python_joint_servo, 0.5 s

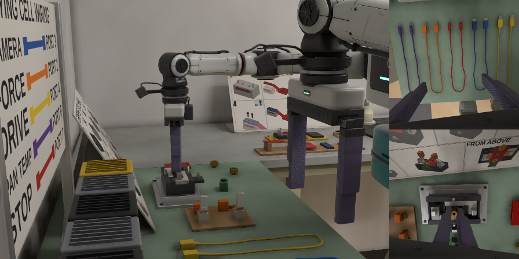R joints 87 40 -84 73 87 -93 37, 562 -281 77, 0 0 -100, -8 -100 0, 13. L joints 103 58 -84 120 -75 101 -107, 373 240 181, 0 0 -100, 17 -99 0, 128. Torso joints 330. Base. Camera 596 852 420, -7 -97 -21, -100 8 -2
right.servo_j([1.516, 0.702, -1.473, 1.276, 1.514, -1.616, 0.653])
right.gripper.move(0.013)
left.servo_j([1.798, 1.019, -1.469, 2.096, -1.316, 1.761, -1.863])
left.gripper.move(0.128)
torso.move(0.330)
base.move(0.000, 0.000, 0.000)

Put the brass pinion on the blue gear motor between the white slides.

right.servo_j([1.499, 0.702, -1.475, 1.274, 1.506, -1.601, 0.651])
right.gripper.move(0.000)
left.servo_j([1.798, 1.018, -1.469, 2.095, -1.317, 1.761, -1.863])
